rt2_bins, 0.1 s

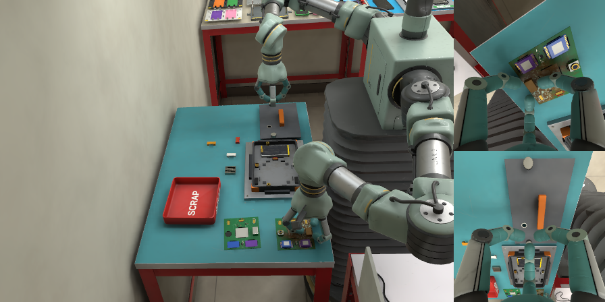R 390 -121 95, 0 0 -100, -87 49 0, 17, tips 0 -16 133, 14 9 133, -14 9 132. L 309 359 6, 0 0 -100, 100 4 0, 30, tips 0 23 133, 20 -11 132, -20 -11 132. Base. Camera 403 1055 825, 10 -78 -62, -99 -6 -9

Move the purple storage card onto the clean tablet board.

0 128 128 128 128 128 128 225 128 128 128 128 128 128 128 128 128 129 129 135 128 128 141 197 128 128 128 128 128 128 128 128 128 128 128 128
